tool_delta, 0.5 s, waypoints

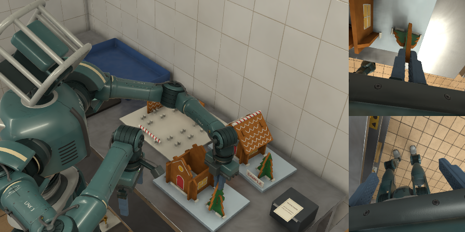R -97 891 796, 0 100 0, -26 0 -97, 110. L 175 1050 990, -1 100 -1, 68 0 -73, 8. Base. Camera 2061, 1 61 79, 100 -2 0

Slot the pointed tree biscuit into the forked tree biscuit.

L500500513 B500500500
